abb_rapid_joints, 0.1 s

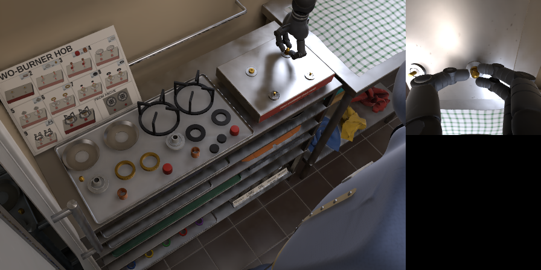R joints 91 73 -108 102 -74 -3 134, 644 -597 78, 0 0 -100, 96 -28 0, 12, tips 0 -19 158, 15 17 160, -15 15 159. Torso joints 833. Base. Camera 143 457 1229, 34 -40 -85, -71 -70 4
MoveAbsJ [91.5,73.1,-107.8,101.9,-73.6,-3.3,134.5], vmax, fine, tool0;
g_MoveTo 12.4;
Set_thumb [0.0,-18.8,157.9];
Set_index [15.2,16.7,159.6];
Set_middle [-15.2,15.5,159.1];
Set_torso [833.3];
Set_base [0.0,0.0,0.0];

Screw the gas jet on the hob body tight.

MoveAbsJ [91.4,73.2,-107.8,102.0,-73.5,-3.6,109.9], vmax, fine, tool0;
g_MoveTo 12.7;
Set_thumb [0.0,-18.8,158.9];
Set_index [15.2,17.4,159.5];
Set_middle [-15.2,16.6,159.9];
Set_base [0.0,0.2,0.0];
